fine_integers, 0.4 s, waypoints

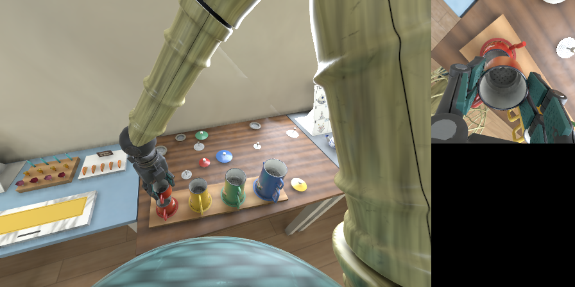R 436 184 969, 0 -1 -100, 72 -69 1, 58. Base. Camera 131 -2 1490, 70 -2 -71, -3 -100 0
43624,18416,96877,28794,12280,-86,5786,0,0,0

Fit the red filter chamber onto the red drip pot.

43123,19801,94649,28932,12140,-30,4812,-3,1,-3
